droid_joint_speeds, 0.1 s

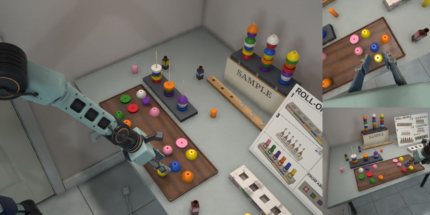R joints 30 40 8 110 -35 0 25, 588 -221 71, 48 -13 -87, -26 -96 0, 44. Torso joints 374. Camera 197 -749 1091, 39 53 -75, 80 -60 -1

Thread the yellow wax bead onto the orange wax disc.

[-0.05, 0.07, -0.07, -0.01, 0.01, -0.07, 0.00, 0.68, -0.001]
